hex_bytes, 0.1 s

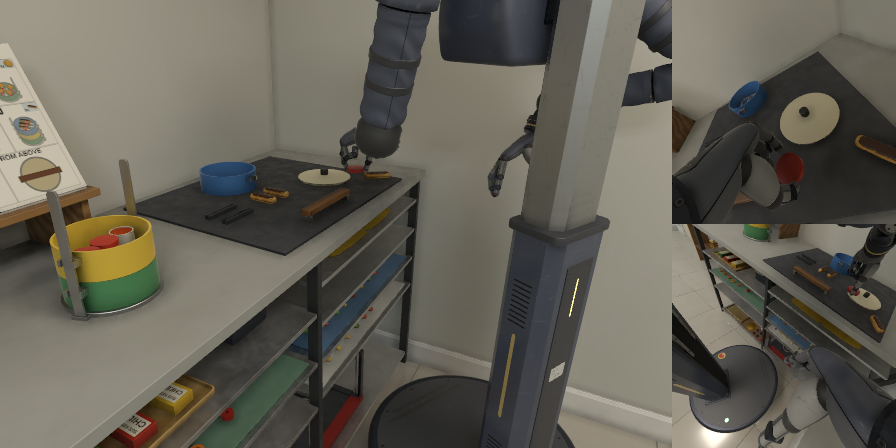R 458 374 1129, 15 92 -36, -97 21 12, 96, tips 15 -12 123, 21 106 124, 4 106 125, -13 107 122, -28 104 102. L 58 370 1310, 3 99 10, 95 0 -31, 26, tips 15 -18 124, 15 -74 125, 7 -44 65, -10 -41 58, -21 -40 53. Base. Camera 1253, 0 39 92, 100 0 0

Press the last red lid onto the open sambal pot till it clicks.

8008008008008008000008008008008008008008008008008008008008008008008038007EA800800800E21800800800800800800800800800800800800800800800800800800
